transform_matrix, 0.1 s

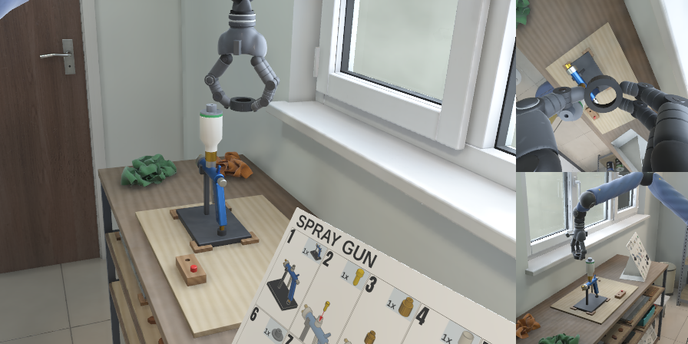R 834 -44 313, 2 0 -100, 67 -74 2, 51, tips 0 -37 165, 15 37 166, -15 36 166. Camera 152 -1059 603, 55 76 -35, 82 -58 3
matrix: 0.742 0.670 0.024 0.834 0.670 -0.743 0.000 -0.044 0.018 0.016 -1.000 0.313; gripper: 0.051; thumb: 0.000 -0.037 0.165; index: 0.015 0.037 0.166; middle: -0.015 0.036 0.166

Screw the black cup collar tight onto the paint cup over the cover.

matrix: 0.737 0.676 0.014 0.806 0.676 -0.737 0.003 -0.039 0.012 0.007 -1.000 0.340; gripper: 0.036; thumb: 0.000 -0.026 0.162; index: 0.015 0.028 0.164; middle: -0.015 0.028 0.164
